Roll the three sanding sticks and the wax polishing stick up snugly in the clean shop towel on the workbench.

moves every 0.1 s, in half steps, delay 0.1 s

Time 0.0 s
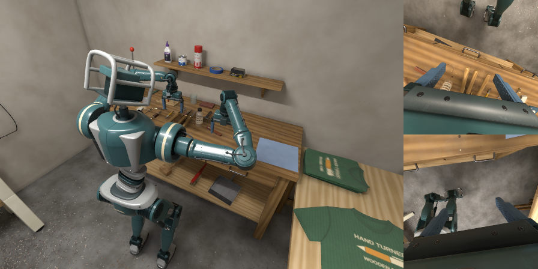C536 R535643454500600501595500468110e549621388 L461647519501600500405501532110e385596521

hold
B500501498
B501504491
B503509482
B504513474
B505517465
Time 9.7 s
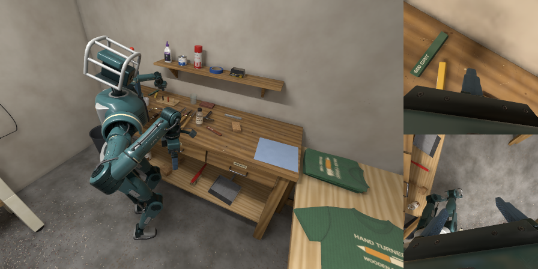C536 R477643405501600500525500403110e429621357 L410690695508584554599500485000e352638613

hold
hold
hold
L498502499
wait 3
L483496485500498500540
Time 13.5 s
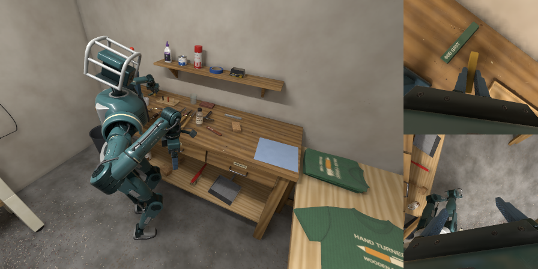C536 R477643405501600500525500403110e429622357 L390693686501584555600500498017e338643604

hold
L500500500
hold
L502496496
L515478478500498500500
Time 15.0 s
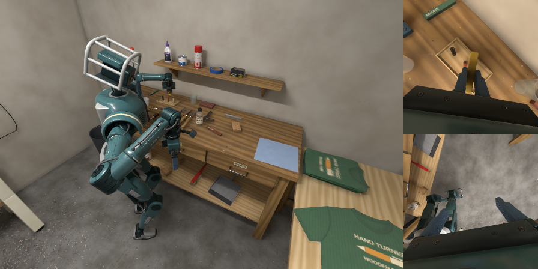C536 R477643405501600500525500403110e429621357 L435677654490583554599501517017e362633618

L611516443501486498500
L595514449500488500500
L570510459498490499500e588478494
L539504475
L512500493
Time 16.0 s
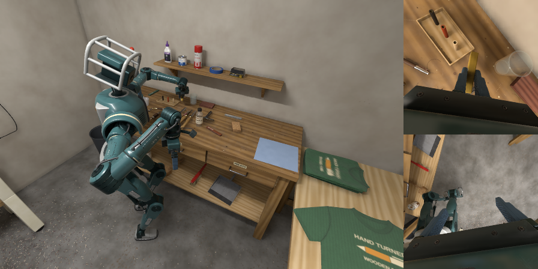C536 R477643405501600500524500403110e429621357 L460681640485584552596500528017e394625620

B531478462
B539472452
B542470448
B541470450
B535475457
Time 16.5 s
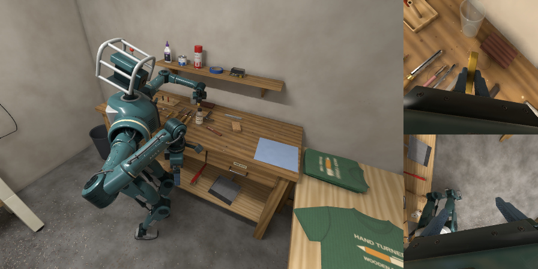C536 R484643383501600500509500400110e429621345 L504681618493584554599500512017e431624610

B525483470
B512492485
B508496490
B517493480
B532487464
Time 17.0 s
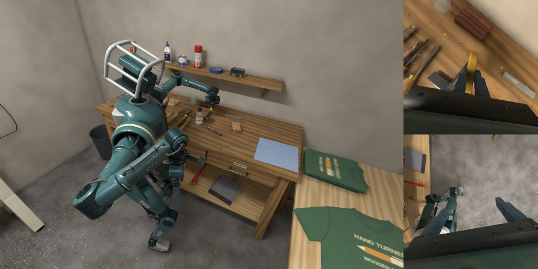C536 R486643371501600500500500400110e428621335 L527681603498584554600500504017e458625600

B544481451
B549479446
B548479447
B539483456
B527488469
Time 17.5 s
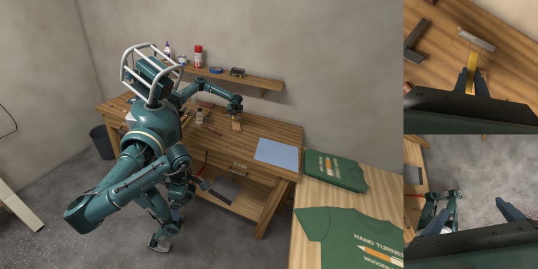C536 R491644349501600500482500402110e427621326 L573681569508584554599500486017e501624581

B513495484
B510498489
B520498480
B536495464
B549492451
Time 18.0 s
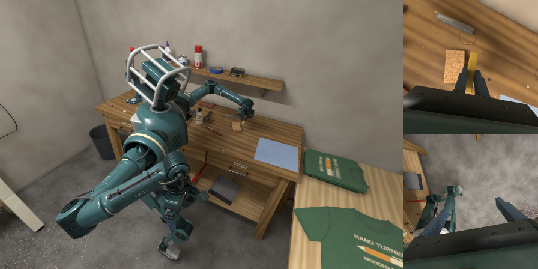C536 R490643341501600499474500403110e426621322 L591681554513584552597499477017e521625570

B554490446
B552491448
B543493457
B530495470
B513498486
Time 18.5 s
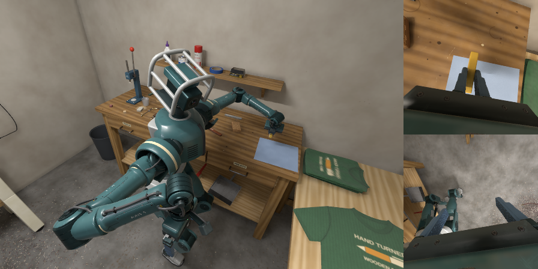C536 R494644323501600500457500410110e426621316 L631681515521584550592501460017e565624543

hold
hold
hold
hold
hold
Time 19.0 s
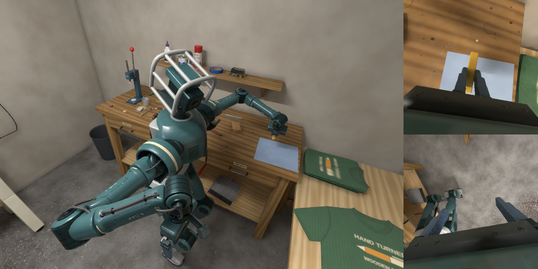C536 R493643322501600500456500410110e425621316 L632681512522584550591500459017e569625539

hold
L525514499500498500500
L550528498500496500500
L560536496500496500500
L553532497501496498500
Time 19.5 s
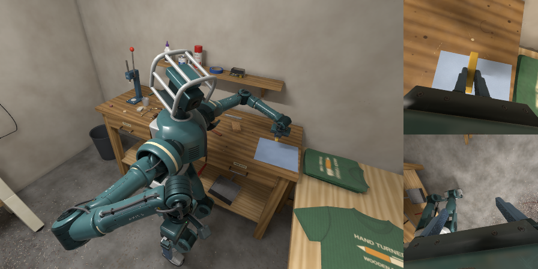C536 R493643322501600500456500410110e425621316 L639685512521584550592501461017e573625535

L532518498
L512506499
hold
hold
hold
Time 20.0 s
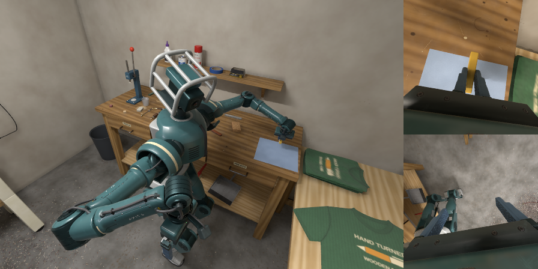C536 R493643322501600500456500410110e425621316 L645689512521584551593500462017e577626530

hold
L499498502
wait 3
L500528500
L498554499
L498558499
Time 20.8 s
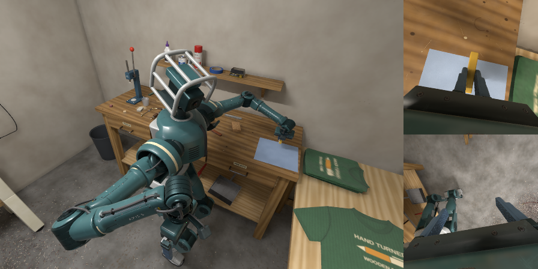C536 R493643322501600500456500410110e425621316 L645690512521584551593500462017e577626530

L498546499
L500534500
L500524500
L500512500
L500504500
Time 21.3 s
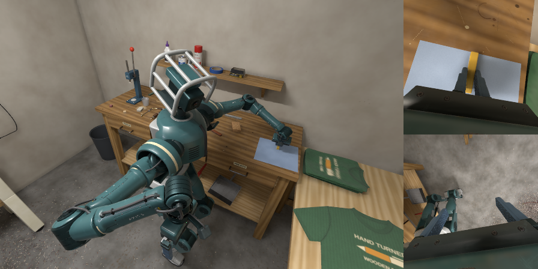C536 R493643322501600500456500410110e425621316 L645702512521584551593500462017e578630528

hold
hold
L500502500499500502529
hold
hold
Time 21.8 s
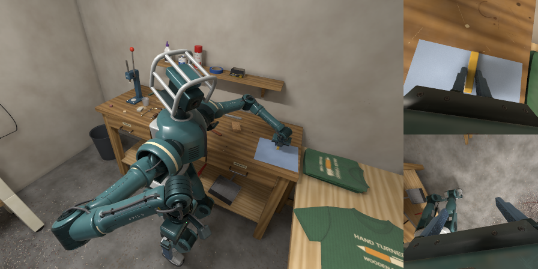C536 R493643322501600500456500410110e425621316 L645703512520584550593500462026e578630528

hold
hold
hold
L500486500
L500464500
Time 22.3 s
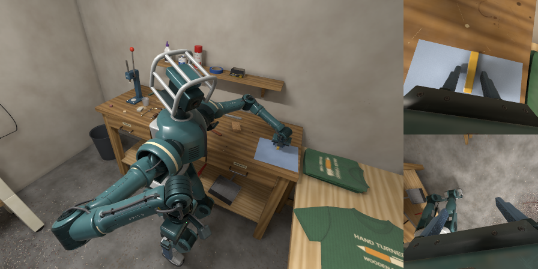C536 R493643322501600500456500410110e425621316 L645702512520584550593500462046e578631528

L500446500e494478508
L500442500e494476508
L493452514500500500503
L483474543500498500500
L472490575499496502495
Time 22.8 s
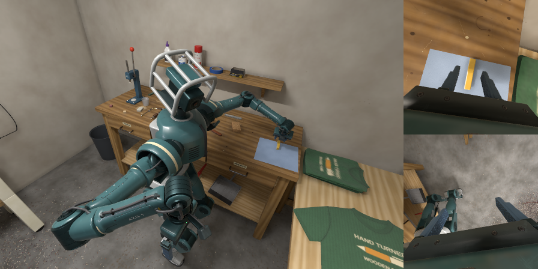C536 R493643322501600500456500410110e425621316 L644690514520584550593500462049e576626531

L460494599499494502500
L453494608499490502500
L447496612498486504500
L443498610497482505500
L441502609496476504500
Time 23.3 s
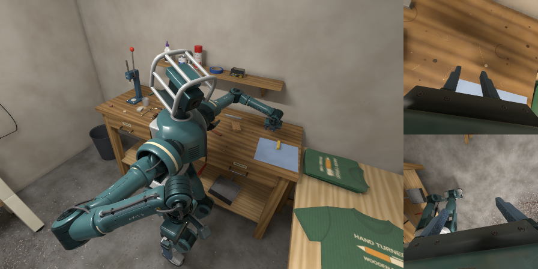C536 R493643322501600500456500410110e425621316 L631688541514585551596502471044e561629547

L437506605494468504500
L432512602492460503500
L427514598490452502500
L422518591489444499500e450520520
L420520585488438496500e453522519
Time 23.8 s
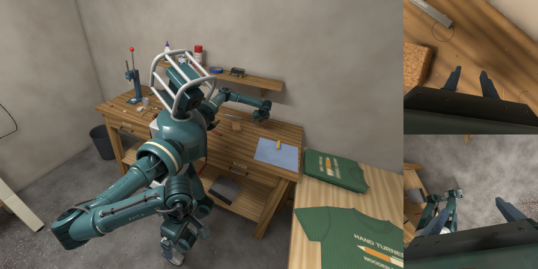C536 R493643322501600500456500410110e425621316 L610691571492589544599503512044e541633559

L419520583487432496500e454520515
L422516577487430494500e454516513
L423516574487430489500e456518512
L427512575488432488500e455518509
L425510579489430486500e456518507
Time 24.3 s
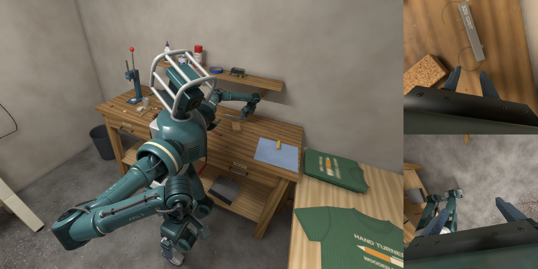C536 R493643322501600500456500410110e426621316 L591695590479595524576501565044e531638562

L432506574491436487500e464516505
L447502563494450490500e479512501
L465502543496466494500
L486502520499484497500
hold
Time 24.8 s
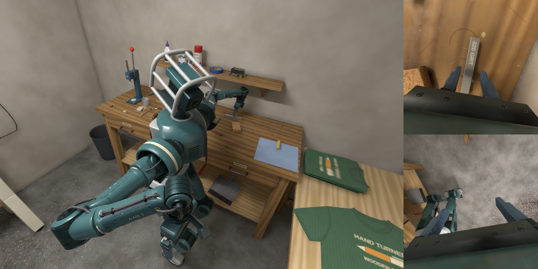C536 R493643322501600500456500410110e425621316 L576697606480598508539501592044e523641563

hold
hold
L494514499
L489530499501500498500
L491534500
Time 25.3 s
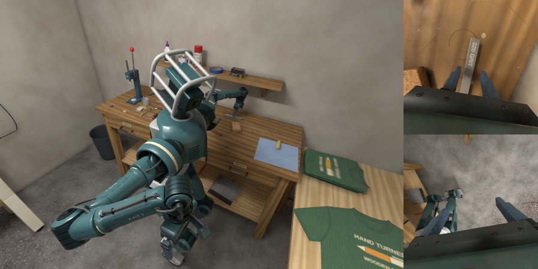C536 R493643322501600500456500410110e425621316 L575699606480598508538500592044e523641563

L498528499
L501516498
hold
hold
L500500500500498500460
L500500500500498500460
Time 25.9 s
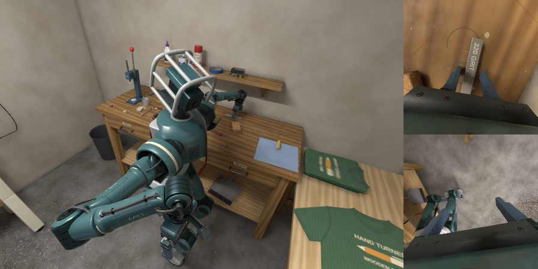C536 R493643322501600500456500410110e425621316 L575703606481598508538500592044e521643563

L500500500500500500460
L500500500500500500466
hold
hold
L502496501
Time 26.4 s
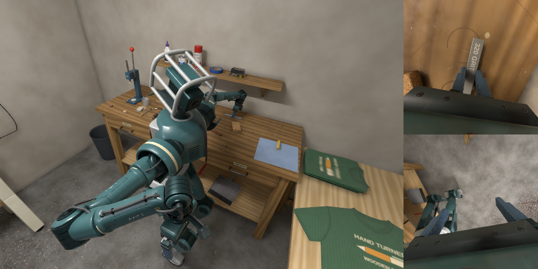C536 R493643322501600500456500410110e425621316 L575703606481598508538500593023e521643563

L505474498
L509454495
L506464496
L503486499
hold
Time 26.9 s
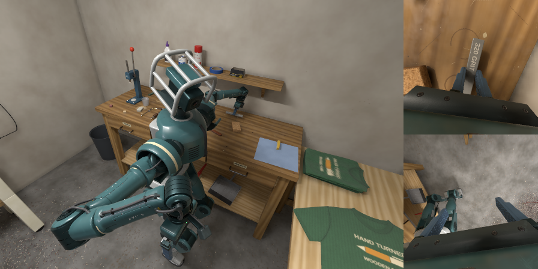C536 R493643322501600500456500410110e425621316 L576697605481598508538499593023e522641563

hold
L510500489506518496500e488512501
L521500475514536494500
L537500458522550491500
L545496444529558492500
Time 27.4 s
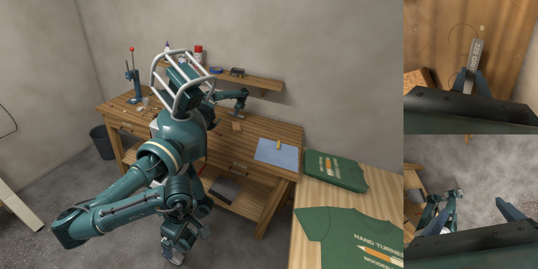C536 R493643322501600500456500410110e425621316 L580697602486597518553492584023e519642563

L555490429529562495500e481494502
L561486417530564497500e499492502
L561484408529560501500e520488501
L560482400526554506500e536484500
L560482393521550508500
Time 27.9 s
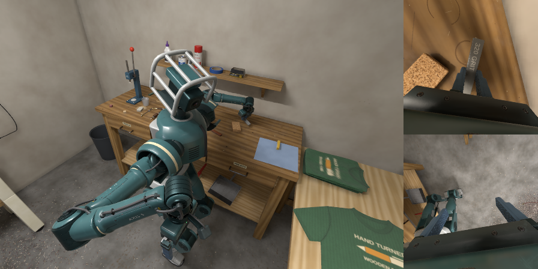C536 R493643322501600500456500410110e425621316 L597693577509587548591473532023e519639563

L555484393515544510500
L551486392510540512500
L549486388506536514500
L544488384502534514500
L541492382497532514500
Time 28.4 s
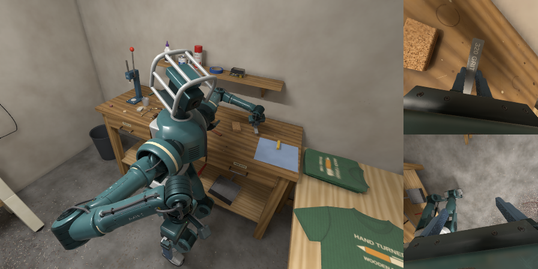C536 R493643322501600500456500410110e425621316 L610689551518584551598481497023e534634561

L534496381492528516500
L531498379489526517500
L527502377485524517500
L521508376480522517500
L513512375479518516500e564482447
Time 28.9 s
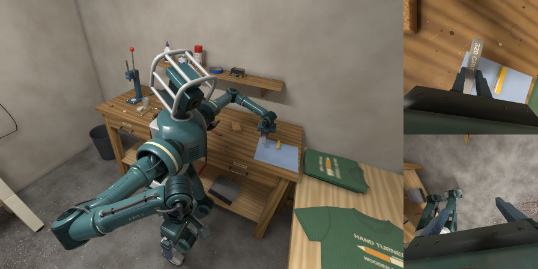C536 R493643322501600500456500410110e425621316 L619689518516591539596495473023e556630551

Re500502500 L508514377477516515500e559482449
L503514394478512514500
L500514420481510511500
L499508457
L500504487
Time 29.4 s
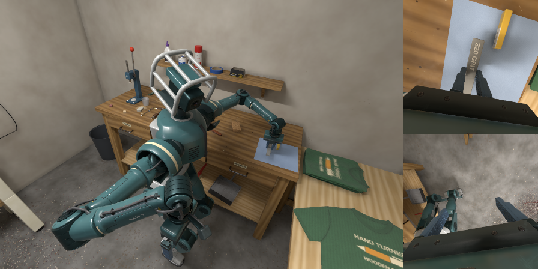C536 R493643322501600500456500410110e425621316 L621693490508598520593500462023e571627538

hold
hold
L522508486
L546518474
L555524469
